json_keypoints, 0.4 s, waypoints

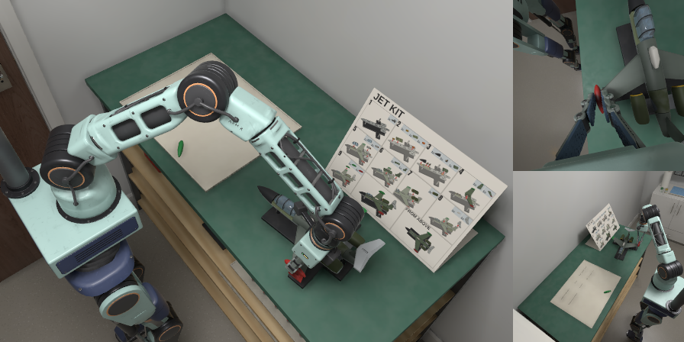R 342 -393 114, -11 26 -96, 98 17 -6, 15. Base. Camera -74 -754 1203, 38 47 -80, 78 -62 0
{"arm": {"points": [355.1, -424.4, 228.5, 325.0, -395.6, 114.6, 359.1, -389.6, 112.4]}, "base": [0.0, 0.0, 0.000]}

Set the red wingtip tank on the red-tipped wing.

{"arm": {"points": [355.0, -425.5, 226.2, 326.3, -396.7, 112.2, 357.8, -391.3, 110.1]}}
